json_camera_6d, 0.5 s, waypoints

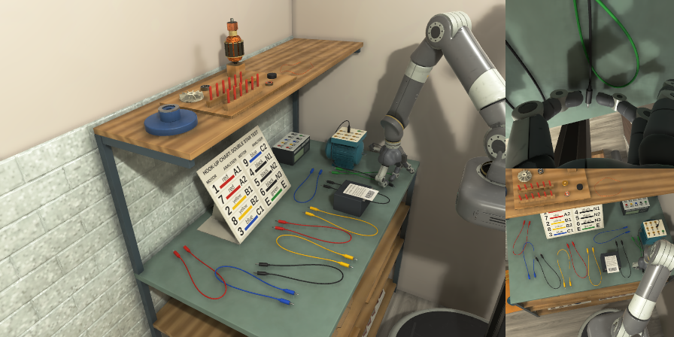R 575 57 1641, 10 85 52, 77 -40 50, 20, tips 0 -23 157, 30 124 158, 0 21 160, -30 122 159. Base. Camera 910, -6 -87 -49
{"arm": {"position": [0.575, 0.057, 1.641], "rotation": [-0.630, -0.349, 0.694, 0.770, -0.398, 0.499], "gripper": 0.020, "thumb": [0.000, -0.023, 0.157], "index": [0.030, 0.124, 0.158], "middle": [0.000, 0.021, 0.160], "ring": [-0.030, 0.122, 0.159]}, "base": [0.000, 0.000, 0.000]}

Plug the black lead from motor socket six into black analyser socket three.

{"arm": {"position": [0.576, 0.068, 1.648], "rotation": [-0.623, -0.353, 0.698, 0.775, -0.396, 0.493], "gripper": 0.020, "thumb": [0.000, -0.023, 0.157], "index": [0.030, 0.125, 0.157], "middle": [0.000, 0.021, 0.160], "ring": [-0.030, 0.126, 0.155]}, "base": [0.000, 0.000, 0.000]}
